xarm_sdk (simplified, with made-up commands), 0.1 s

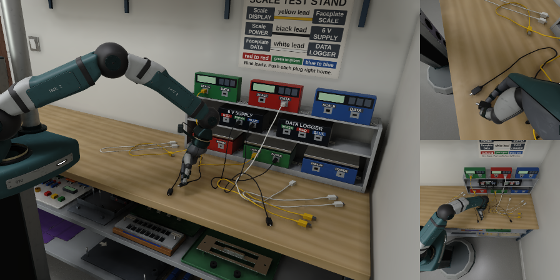R 435 356 50, 17 -67 -72, -55 54 -63, 4, tips 15 33 124, 16 61 125, 7 44 67. Base. Camera 898 -455 584, -39 84 -37, 90 44 5
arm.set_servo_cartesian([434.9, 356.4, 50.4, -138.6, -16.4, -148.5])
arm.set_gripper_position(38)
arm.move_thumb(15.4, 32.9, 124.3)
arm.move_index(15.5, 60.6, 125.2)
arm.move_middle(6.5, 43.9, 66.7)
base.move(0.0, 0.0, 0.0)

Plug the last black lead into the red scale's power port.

arm.set_servo_cartesian([436.7, 355.5, 50.9, -138.3, -8.6, -162.0])
arm.set_gripper_position(0)
arm.move_thumb(15.6, 36.3, 123.4)
arm.move_index(15.9, 56.9, 124.2)
arm.move_middle(6.5, 44.0, 66.9)
